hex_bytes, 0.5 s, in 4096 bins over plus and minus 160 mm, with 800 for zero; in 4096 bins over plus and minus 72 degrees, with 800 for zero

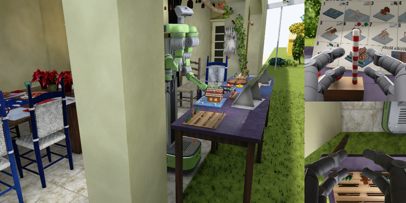R 116 433 1809, 0 100 -1, 46 1 89, 25, tips 18 -20 147, 18 21 147, -18 20 147, -18 -20 146. L 756 546 2257, 87 0 -49, -49 0 -87, 34, tips 19 25 146, 18 -25 146, -18 -25 146, -18 24 146. Base. Camera 1447, -1 27 96, 100 4 0

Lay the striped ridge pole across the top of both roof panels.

7F87FD803800800800CED8008008008008008008008008008008008008008008E8800800800D6F8007BB80C80083F80C80083E80C8007C380C800800800
